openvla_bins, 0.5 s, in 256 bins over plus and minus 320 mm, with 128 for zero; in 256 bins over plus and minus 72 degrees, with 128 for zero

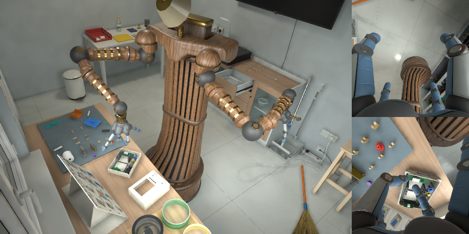R -359 169 1660, -8 80 60, 70 47 -54, 21, tips 0 -21 179, 146 0 158, 0 21 179, -146 0 157. L 683 86 1691, -7 78 62, 23 61 -75, 195, tips 0 110 179, 110 0 179, 0 -110 179, -110 0 179. Base. Camera 1279, 6 -79 -62

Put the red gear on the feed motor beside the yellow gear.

92 115 158 131 106 109 28 128 128 128 128 128 128 128 128 128 128 128 128 128 128 128 128 128 128 255 128 128 128 128 128 128 128 128 128 128 128 128 128 128 128
